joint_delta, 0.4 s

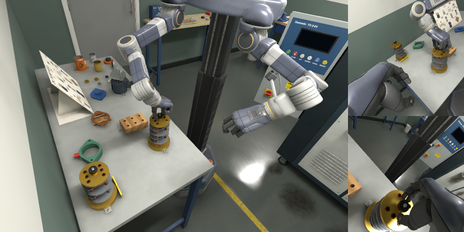R joints 2 71 -83 53 101 -105 -123, 423 1 1018, -1 0 -100, -100 6 1, 33, tips 15 23 125, 24 71 125, 7 71 125, -10 40 66, -22 39 60. L joints 82 71 -72 89 106 -86 -28, 423 331 1151, -22 -26 -94, -77 64 0, 28, tips 15 -25 125, 24 -68 126, 6 -69 126, -10 -40 66, -22 -39 60. Torso joints 735. Base. Camera 958 414 1613, -64 -40 -66, -59 81 8

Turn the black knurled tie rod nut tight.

R500500500500499501503485t500508500i500492500m500492500r500500500l500500500 L500500500499500500499501t500500500i500500500m500500500r500500500l500500500
